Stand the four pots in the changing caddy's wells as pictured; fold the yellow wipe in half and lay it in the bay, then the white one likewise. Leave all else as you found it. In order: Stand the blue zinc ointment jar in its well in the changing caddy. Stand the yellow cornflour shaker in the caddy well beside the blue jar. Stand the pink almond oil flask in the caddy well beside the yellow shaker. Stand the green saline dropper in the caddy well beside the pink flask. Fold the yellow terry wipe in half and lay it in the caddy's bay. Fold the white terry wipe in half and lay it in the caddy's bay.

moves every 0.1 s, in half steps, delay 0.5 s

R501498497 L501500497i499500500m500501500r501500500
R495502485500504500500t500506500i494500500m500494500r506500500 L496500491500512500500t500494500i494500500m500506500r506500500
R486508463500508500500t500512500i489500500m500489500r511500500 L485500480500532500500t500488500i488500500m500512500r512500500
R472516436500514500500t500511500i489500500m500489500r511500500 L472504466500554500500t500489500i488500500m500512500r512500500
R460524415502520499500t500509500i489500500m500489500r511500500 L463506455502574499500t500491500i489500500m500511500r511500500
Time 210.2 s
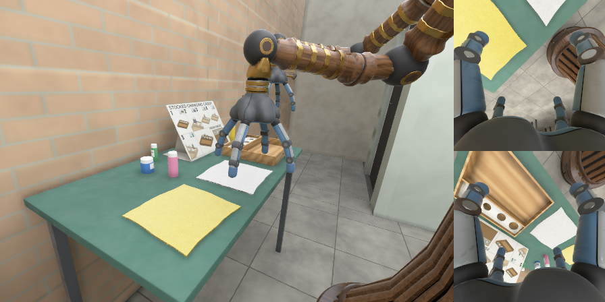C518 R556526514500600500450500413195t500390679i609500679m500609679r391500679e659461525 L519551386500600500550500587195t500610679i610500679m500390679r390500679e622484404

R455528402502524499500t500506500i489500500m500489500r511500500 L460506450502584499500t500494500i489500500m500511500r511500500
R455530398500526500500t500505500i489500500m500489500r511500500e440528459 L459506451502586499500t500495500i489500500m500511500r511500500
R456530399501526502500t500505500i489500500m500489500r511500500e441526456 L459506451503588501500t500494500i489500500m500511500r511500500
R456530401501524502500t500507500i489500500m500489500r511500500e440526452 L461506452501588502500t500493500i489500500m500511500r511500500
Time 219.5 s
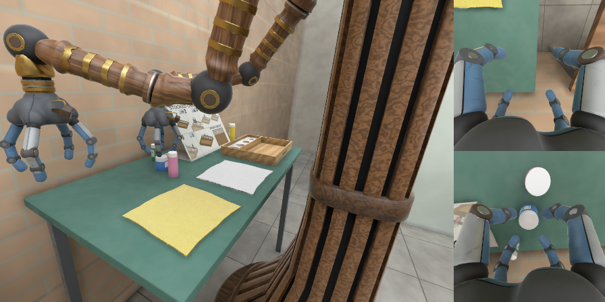C518 R431573463500600499402500481074t500454679i547500679m500547679r453500679e526490505 L389556376500600500527500404130t500575679i574500679m500425679r426500679e492507384

R503498501t500505500i496500500m500496500r505500500
Rt500505500i496500500m500496500r505500500
Rt500505500i496500500m500496500r505500500
Rt500505500i496500500m500496500r505500500
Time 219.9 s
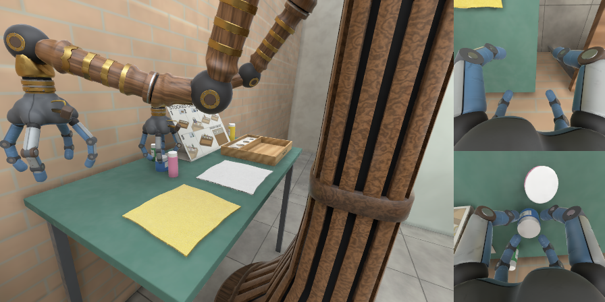C518 R431581463500600500402500481062t500461679i542500679m500542679r460500679e526491503 L389556376500600500527500404130t500575679i574500679m500425679r426500679e492507384

Rt500505500i496500500m500496500r505500500
Rt500500499i496500500m500496500r501500499
Ri496500500m500496500r500500499
Ri496500500m500501500
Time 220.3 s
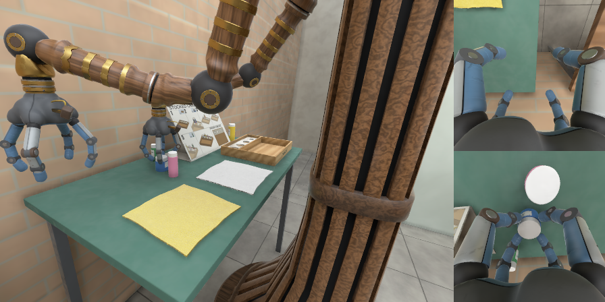C518 R431581463500600500402500481052t500466679i538500679m500538679r465500679e526491503 L389556376500600500527500404130t500575679i574500679m500425679r426500679e492507384

Rt500499500i499500500m500501500
Rt500505498i493500497m500493497r508500497
R503494501t500510496i486500493m500484493r516500493
R503472501t500514494i480500490m500478490r522500490
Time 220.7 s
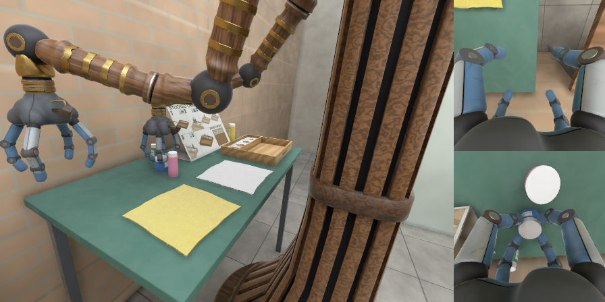C518 R431581463500600500402500481048t500467679i534500679m500535679r466500679e526491503 L389556376500600500527500404130t500575679i574500679m500425679r426500679e492507384

R506446504e497488519
R519424513m500481492e512490532
R538416527m499482492e530496537
R561434543500498500500e554506539
R578460558e574514539
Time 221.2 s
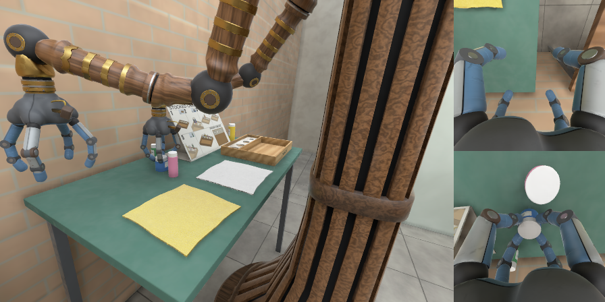C518 R432580463500600500402500481045t500468678i532499678m500533678r467500678e527491504 L389556376500600500527500404130t500575679i574500679m500425679r426500679e492507384

R585482565499498498500e582514538
R585494565501496497500e574492555
R585500565e574484559
R589502568500498496500e584488546
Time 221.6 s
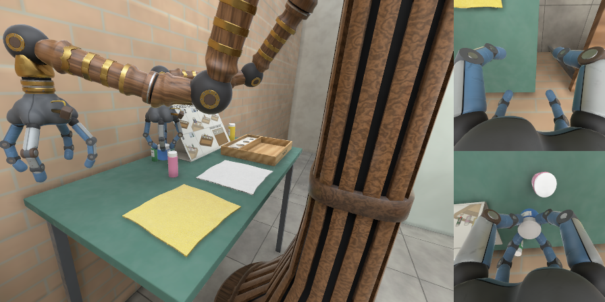C518 R439563469499600500402499480044t500469678i532499678m501532678r468500678e535491512 L389556376500600500527500404130t500575679i574500679m500425679r426500679e492507384

R591502567498498496500e590492537
R591500567499496498500
R589498568
R588498566501498497500i482502492r520499491
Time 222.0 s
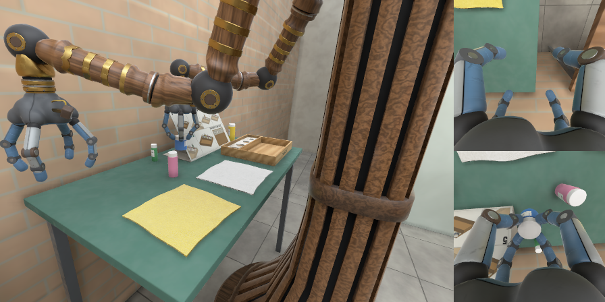C518 R455560481498600500402498478044t500469678i532499678m501532678r468500678e554492523 L390556376500600500527500404130t500575679i574500679m500425679r426500679e491507384

R588500566501498497500
R588500566
R588498566499496498500
R588498566
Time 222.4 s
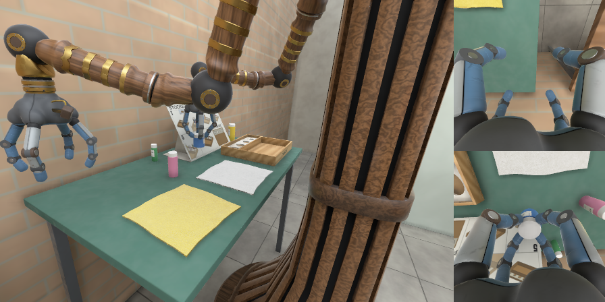C518 R476561498498600500403498476044t500469678i532499678m501532678r468500678e577489530 L390556376500600500527500404130t500575679i574500679m500425679r426500679e491507384

R585500565501498497500
R581502560501498497500
R557516540499498498500
R529532520
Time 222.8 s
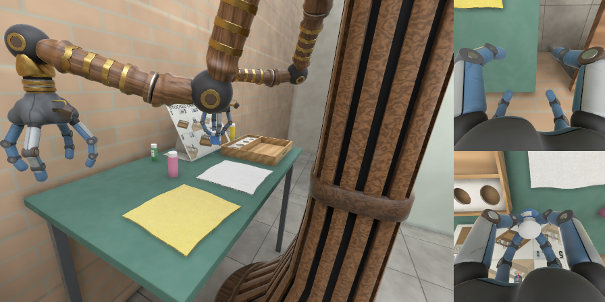C518 R493561511499600500403499475044t500469678i531500678m500532678r468500678e598482536 L390556376500600500527500404130t500575679i574500679m500425679r426500679e491507385

R509524505
hold
hold
R501498497
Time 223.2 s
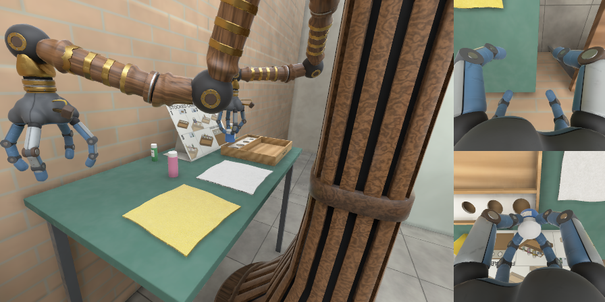C518 R512563526499600500404499472044t500469678i531500678m500532678r468500678e614474538 L390555376500600500527500404130t500575679i574500679m500425679r426500679e491507385

R501500497
R501512497
R500524496
R500526496
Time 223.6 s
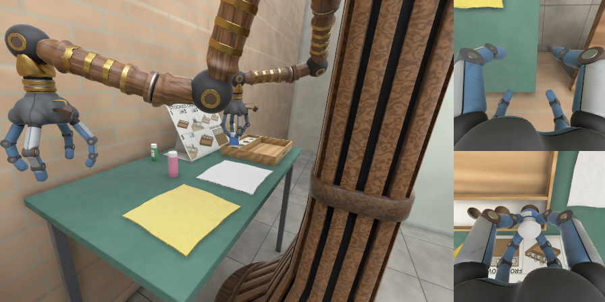C518 R513566527500600500404500472044t500469678i531500678m500532678r468500678e615475538 L389556376500600500527500404130t500575679i574500679m500425679r426500679e491507385

R500520496
R500518496
R501520497
R502524499
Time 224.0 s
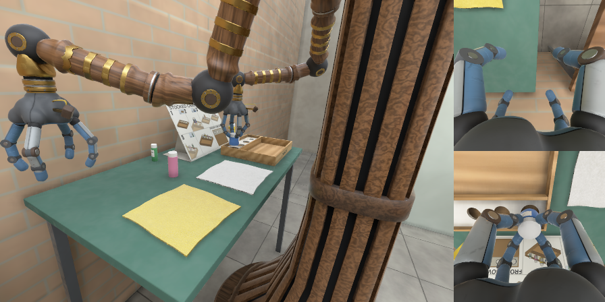C518 R513569527500600500404500472044t500469678i531500678m500532678r468500678e614476537 L390556376500600500527500404130t500575679i574500679m500425679r426500679e491507385

R501526497
R501516497
hold
hold
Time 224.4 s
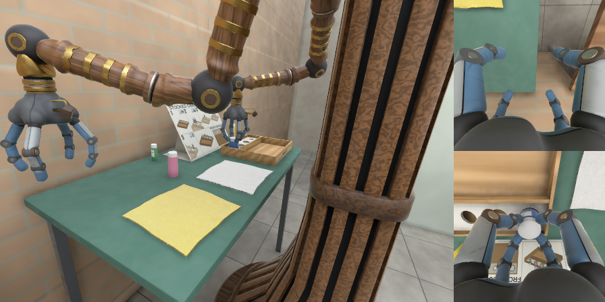C518 R513574526500600500404500472044t500469678i531500678m500532678r468500678e613477536 L390556376500600500527500404130t500575679i574500679m500425679r426500679e491507385

hold
hold
hold
R500498496
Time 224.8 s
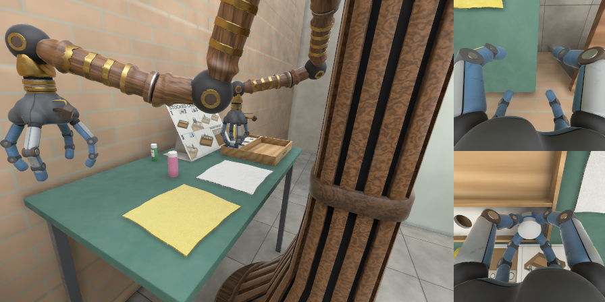C518 R513578527500600500404500472044t500469678i531500678m500532678r468500678e613478535 L390556376500600500527500404130t500575679i574500679m500425679r426500679e491507385

hold
R500498496
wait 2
R501500497t500510496i486500494m500485494r516500493
Rt500504499i494500498m500494498r506500498
Rt500499500i501500500m500501500r499500500
Rt500499500i501500500r499500500
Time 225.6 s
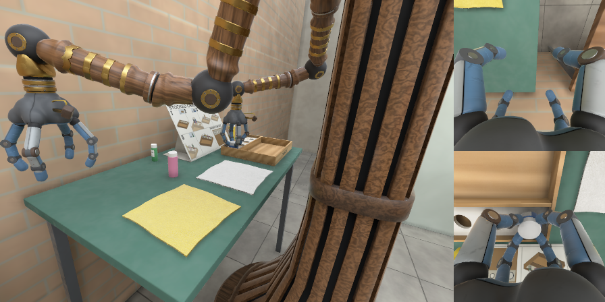C518 R513578526500600500404500472044t500469678i531500678m500532678r468500678e613478535 L390556376500600500527500404130t500575679i574500679m500425679r426500679e491507385

Rt500498500i502500500m500501500r498500500
Rt500498500i502500500m500502500r498500500
Rt500495500i505500500m500505500r495500500
Rt500489500i511500500m500512500r490500500
Rm500509500
hold
Rr497500500
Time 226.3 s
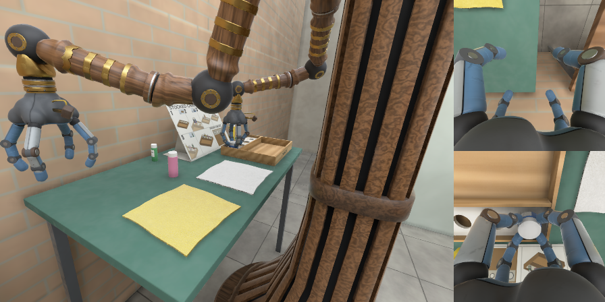C518 R513578526500600500404500472048t500467678i534500678m500535678r466500679e613478535 L390556376500600500527500404130t500575679i574500679m500425679r426500679e491507385

hold
R501494497
R501474497
R500448500
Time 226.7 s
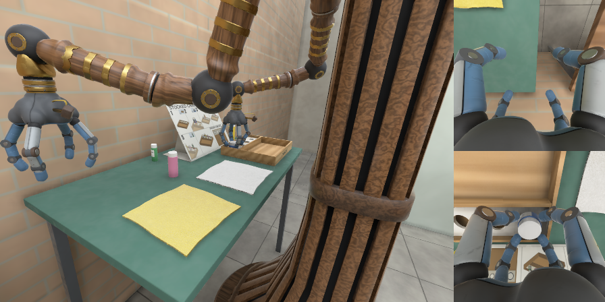C518 R513579526500600500404500472069t500456678i544500678m500545678r456500679e613478535 L390556376500600500527500404130t500575679i574500679m500425679r426500679e491507385

R501420508
R501400522
R500402544500502500500
R498418571
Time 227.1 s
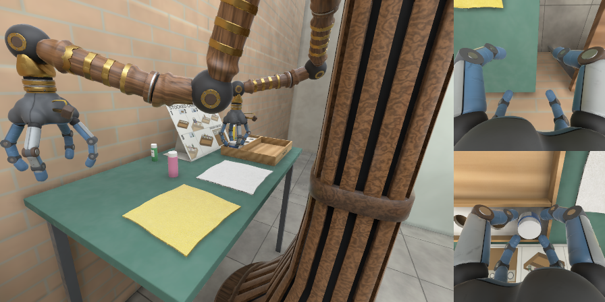C518 R513576526500600500404500472070t500455678i545500678m500545678r455500679e613478535 L390556376500600500527500404130t500575679i574500679m500425679r426500679e491507385

R498444595499502498500
R497466608499504498500
R497484613500504500500
R498494615501504502500
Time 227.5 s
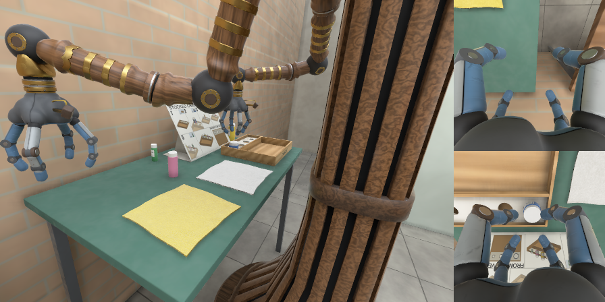C518 R513557532499600500404499473070t500455678i545500678m500545678r455500679e616470541 L390556376500600500527500404130t500575679i574500679m500425679r426500679e491507385

R498496615503504501500
R498496615502504499500
R498500615502504499500
R498504615503504501500
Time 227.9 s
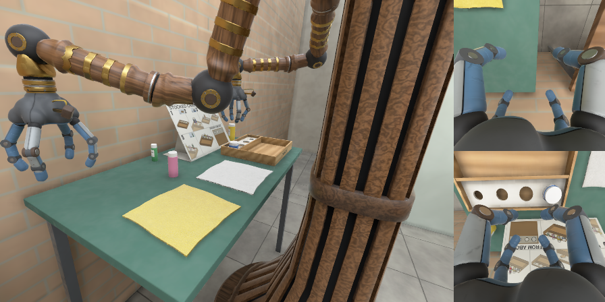C518 R512549558500600499403500476070t500455678i545500678m500545678r455500679e615463547 L390556376500600500527500404130t500575679i574500679m500425679r426500679e491507385

R497516608503504501500
R500528598503504501500e451492517
R499538568e457500510
R500540535
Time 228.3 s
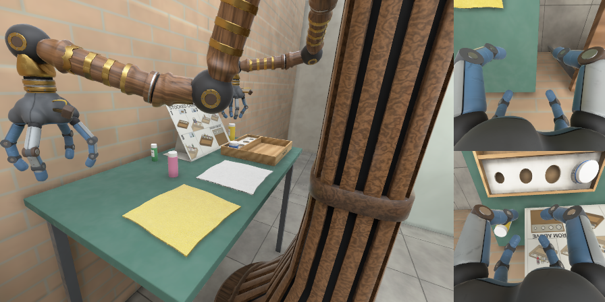C518 R511549584501600499402500478070t500455678i545500678m500545678r455500679e609458552 L390556376500600500527500404130t500575679i574500679m500425679r426500679e491507385

R502526510
hold
hold
hold
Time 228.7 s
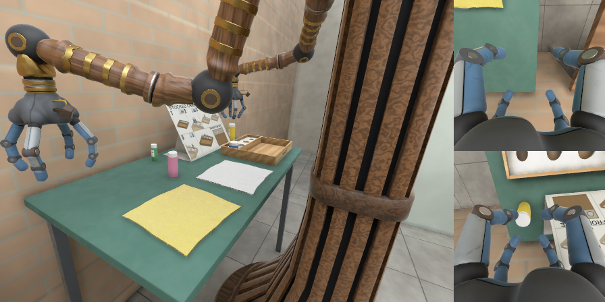C518 R511555602500600499402500480070t500455678i545500678m500545678r455500679e600457555 L390556376500600499527500404130t500575679i574500679m500425679r426500679e491507384

R500520496t500501500i499500500m500499500r502500500
R500540496t500504500i496500500m500496500r505500500
R500542496
R503532497i496500500m500496500r505500500
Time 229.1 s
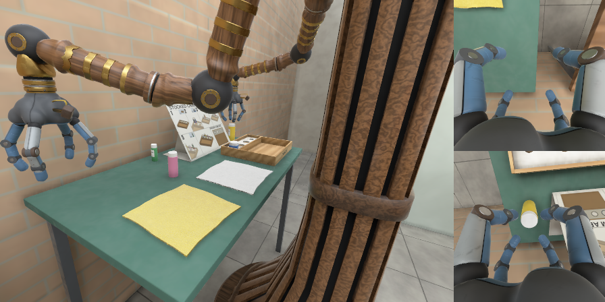C518 R511558604500600500402500480070t500455678i545500678m500545678r455500679e598458555 L390556376500600500527500404130t500575679i574500679m500425679r426500679e491507384

R503518497t500503500i496500500m500496500r505500500
Rt500503500i496500500m500496500r505500500
Rt500503500i496500500m500496500r505500500
Rt500503500i496500500m500496500r505500500
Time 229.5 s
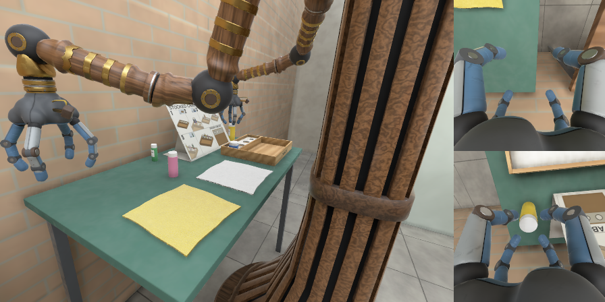C518 R511565604500600500402500480064t500458678i542500678m500542678r458500679e596461553 L390556376500600500527500404130t500575679i574500679m500425679r426500679e491507384

Rt500503500i496500500m500496500r505500500
Rt500503500i496500500m500496500r505500500
Rt500503500i496500500m500496500r505500500
Rt500503501i496500501m500496501r505500500
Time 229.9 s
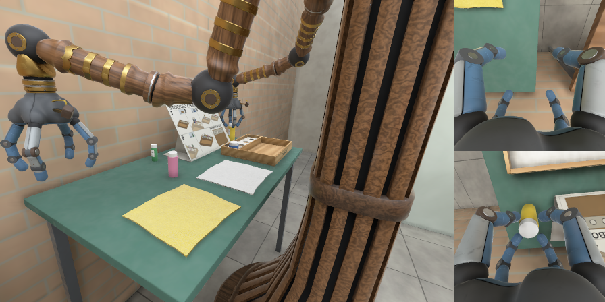C518 R511568604500600500402500480055t500462678i538500678m500537678r465500679e596462553 L390556376500600500527500404130t500575679i574500679m500425679r426500679e491507384

Rt500503501i496500501m500496501r505500500
Rt500504500i495500500m500495500r505500500
Rt500505500i499500500m500494500r501500500
Rt500505500m500494499r500500499
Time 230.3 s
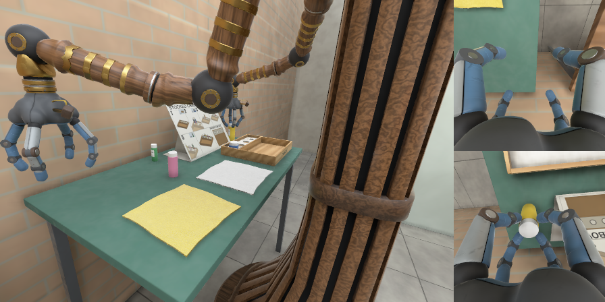C518 R511568604500600500402500480048t500465678i534500678m500534679r469500679e596462553 L390556376500600500527500404130t500575679i574500679m500425679r426500679e491507384

R501494497t500501500i497500499m500498499r504500499
R500470496t500506497i488500495m500491495r512500495
R502442490t500511494i481500491m500483491r519500491e518474512
R507418471t500515492i477500488m500479488r523500488e536466513
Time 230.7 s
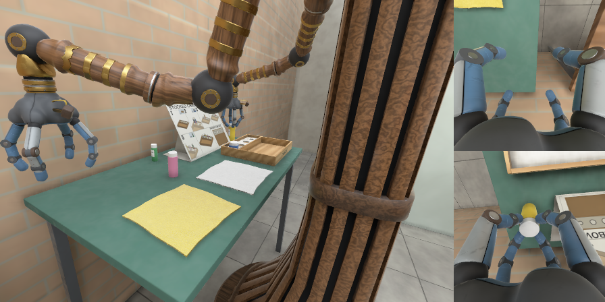C518 R511568604500600500402500480039t500469679i531500680m500528680r472500680e596462553 L390556376500600500527500404130t500575679i574500679m500425679r426500679e491507384

R513412444500498500500i478500489e548472505
R518434416500496500500m500480490e553490492
R519464395500496500500t500513493e550506480
R521488384499496498500e544514476
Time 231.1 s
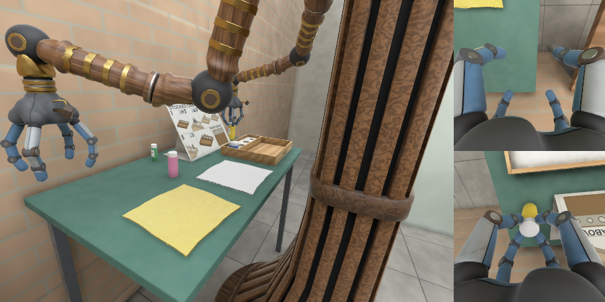C518 R511559602500600500402500481037t500471679i530500679m500527679r473500679e598460554 L390556376500600500527500404130t500575679i574500679m500425679r426500679e491507384

R523496383497496499500e539516474
R523500383497494499500
R523500383
R522502381497496499500
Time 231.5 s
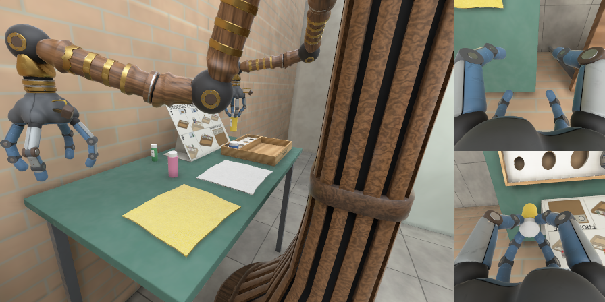C518 R515548583500600502402500478036t500471678i529500679m500527678r474500679e612457552 L390555376500600500527500404130t500575679i574500679m500425679r426500679e491507384

R520504391497494499500
R513520424
R507534462
R502526486
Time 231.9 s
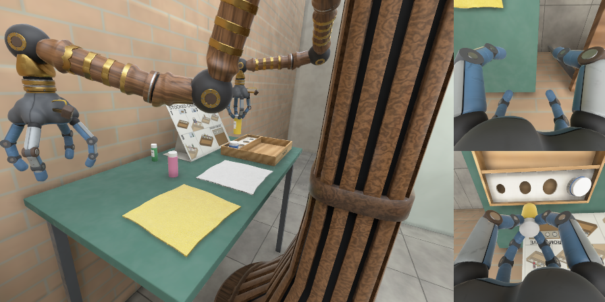C518 R519548561500600502403500475036t500471678i529500679m500527678r474500679e622461545 L390556376500600500527500404130t500575679i574500679m500425679r426500679e491506385

R500508496
hold
hold
hold
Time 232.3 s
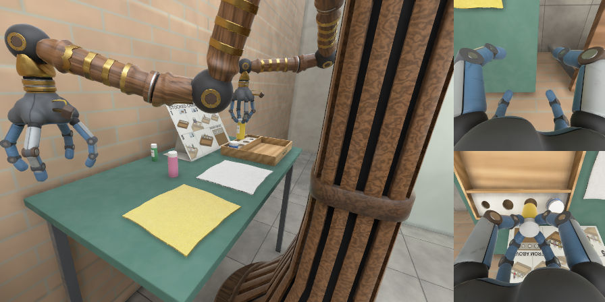C518 R523553545500600501404500473036t500471678i529500679m500527678r474500679e625465540 L390556376500600500527500404130t500575679i574500679m500425679r426500679e491506385

hold
R503512501
R502524504
R501524502
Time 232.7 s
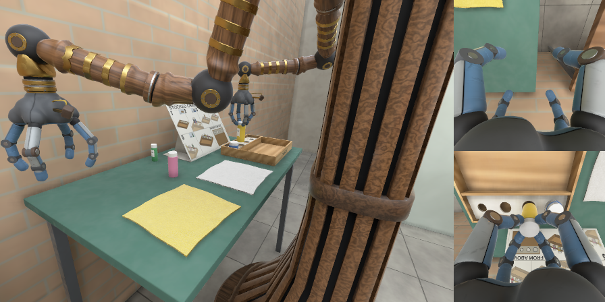C518 R523554544500600500404500473036t500471678i529500679m500527678r474500679e625466540 L390556376500600500527500404130t500575679i574500679m500425679r426500679e491507385

R500520500
R501518497
R501520497
R501524497
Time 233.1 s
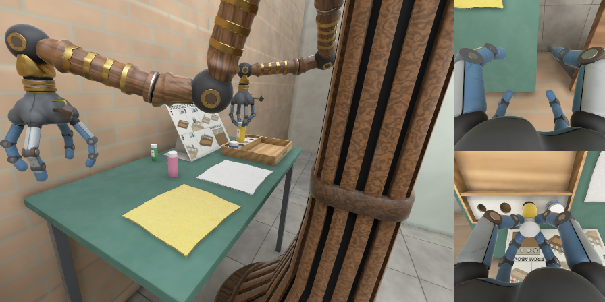C518 R523556545500600500404501473036t500471678i529500679m500527678r474500679e625466539 L390556376500600500527500404130t500575679i574500679m500425679r426500679e491507385

R501524497
R501514497
hold
hold
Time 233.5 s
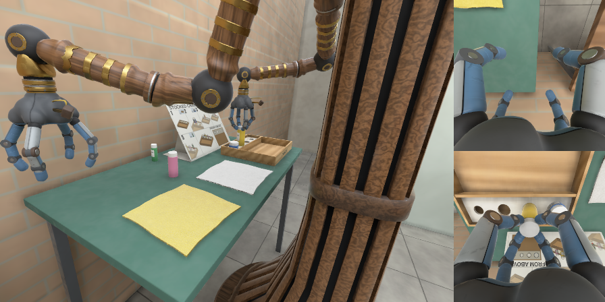C518 R523562545500600500404500473036t500471678i529500679m500527678r474500679e624468539 L390556376500600500527500404130t500575679i574500679m500425679r426500679e491506385

hold
R501498497t500507497i489500495m500490495r511500495
Rt500499500i499500500m500499500r501500500
Ri501500500m500501500r499500500
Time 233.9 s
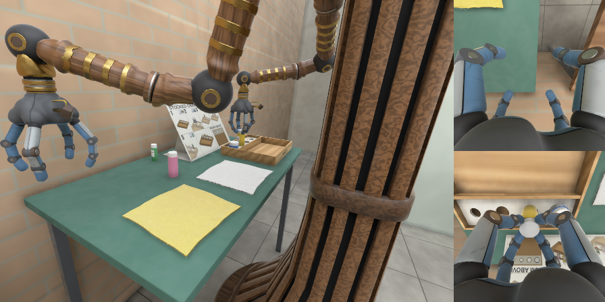C518 R523565545500600500404500473038t500470679i530500679m500528679r473500679e623469538 L390556376500600500527500404130t500575679i574500679m500425679r426500679e491506385

Rt500499500i501500500m500502500r498500500
Rt500498499i502500499m500502499r498500499
Rt500498500i502500500m500502500r498500500
Rt500491500i509500500m500509500r489500500
Rt500490500i510500500m500512500r487500500
Rt500493500i508500500
Rt500497500
Rr498500500
hold
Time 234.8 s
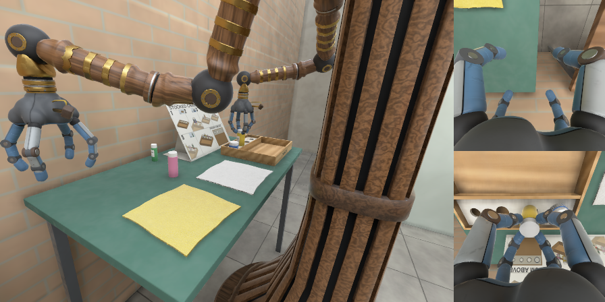C518 R523565545500600500404500473050t500464679i536500679m500534679r466500679e623469538 L390556376500600500527500404130t500575679i574500679m500425679r426500679e491507385

R500484496
R499458494
R482452475
R456468441
R436486415
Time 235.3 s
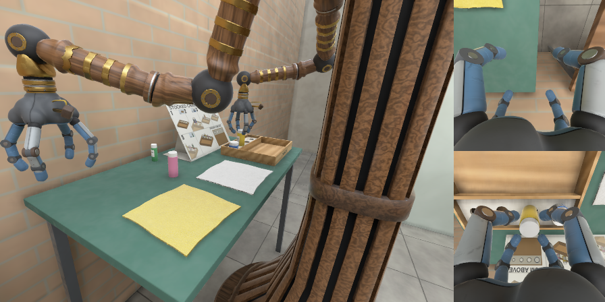C518 R523565545500600500404500473063t500459679i542500679m500542678r458500679e623469538 L390556376500600500527500404130t500575679i574500679m500425679r426500679e491507385

R428494405
R427498403
R429500402
R429498402
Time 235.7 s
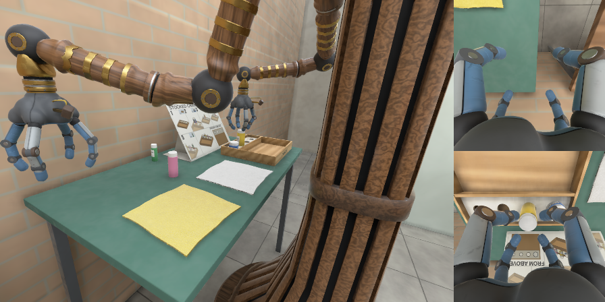C518 R520558542500600500404500473063t500458679i542500679m500542678r458500679e621469539 L390555376500600500527500404130t500575679i574500679m500425679r426500679e491506385

R429498402501498502500
R429500402
R429500404
R429498404
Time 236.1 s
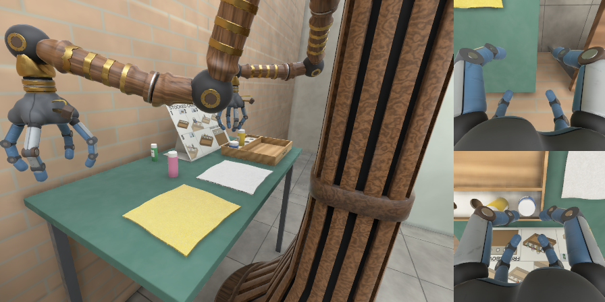C518 R502557519501600500404501473064t500458679i542500679m500542678r458500679e604479538 L389556376500600500527500404130t500575679i574500679m500425679r426500679e491507385

R429498402
R429500404
R431500408
R434498411
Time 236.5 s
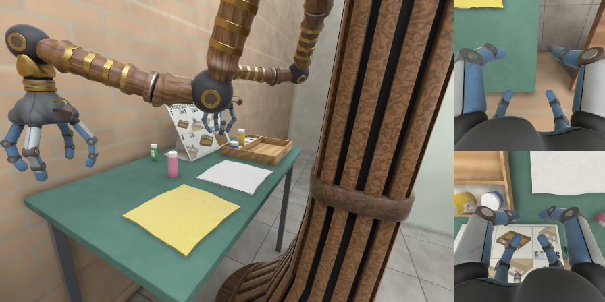C518 R488557500501600501404501472064t500458679i542500679m500542678r458500679e584488532 L390556376500600500527500404130t500575679i574500679m500425679r426500679e492507384

R439498416e424522442
R440500419e429516442
R442504423e429504453
R443506425e423488468
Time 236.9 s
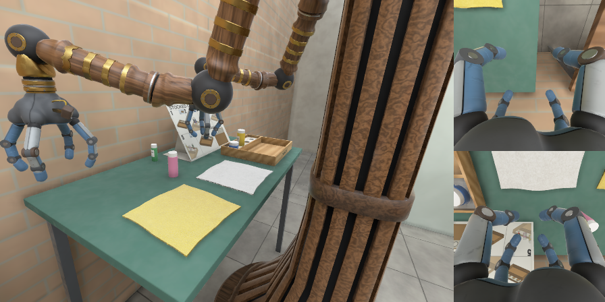C518 R472557479501600501404501472064t500458679i542500679m500542678r458500679e563495521 L389556376500600500527500404130t500575679i574500679m500425679r426500679e492507384

R450512437e431482482
R463516455e452486484
R480512478e476494491
R495504493
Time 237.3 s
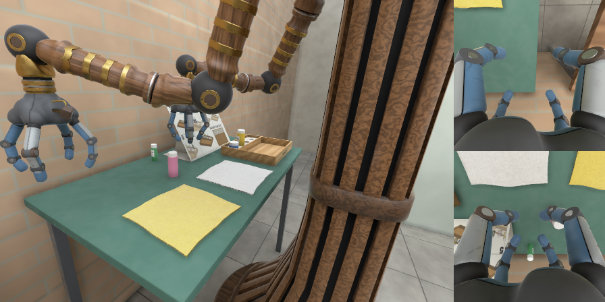C518 R457558458501600501404502472064t500458679i542500679m500542678r458500679e546498509 L389556376500600500527500404130t500575679i574500679m500425679r426500679e492507384

R501498502
hold
hold
hold
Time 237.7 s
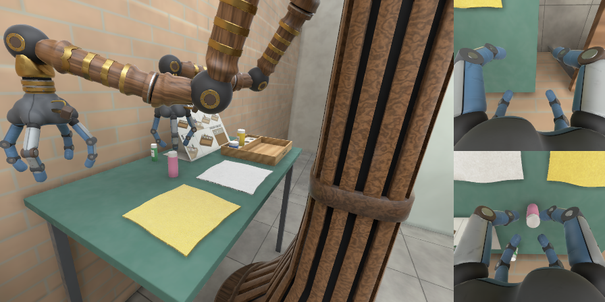C518 R448561448501600501404502472064t500458679i542500679m500542678r458500679e534495504 L389556376500600500527500404130t500575679i574500679m500425679r426500679e492507384

hold
R503498503
hold
hold
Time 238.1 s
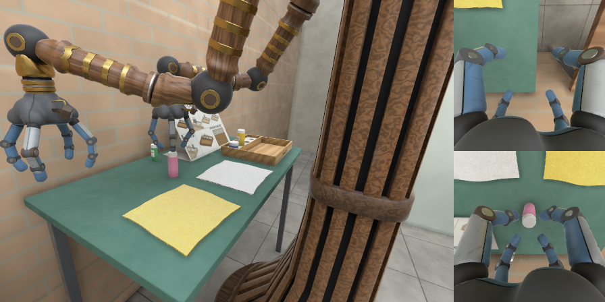C518 R448561448500600501404500472064t500458679i542500679m500542678r458500679e535495505 L389556376500600500527500404130t500575679i574500679m500425679r426500679e492507384

R503520501498500501500i499500500r501500500
R500540500t500504500i495500500m500496500r505500500
R500542500
R501532502t500504500i495500500r505500500
R503518501t500504500i494500500m500496500r505500500
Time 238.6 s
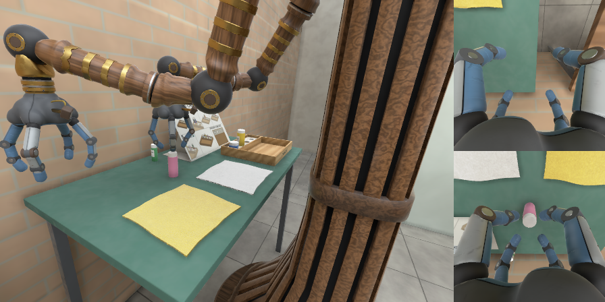C518 R448561448500600501404500472064t500458679i542500679m500542678r458500679e535495505 L389556376500600500527500404130t500575679i574500679m500425679r426500679e492507384

Rt500504500i495500500m500496500r505500500
Rt500504501i494500500r505500500
Rt500504501i494500500m500496501r505500500
Rt500505500i494500500m500496500r505500500
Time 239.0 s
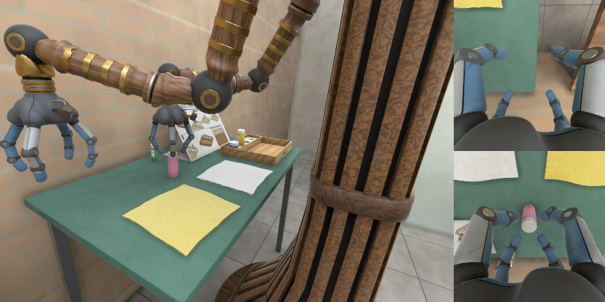C518 R448569448500600500404500472057t500462679i538500679m500539678r462500679e536497503 L389556376500600500527500404130t500575679i574500679m500425679r426500679e492507384

Rt500506500i494500500m500495500r505500500
Rt500506500i494500500m500494500r506500500
Rt500505500i494500500r506500500
Rt500506500i494500500m500495500r506500500
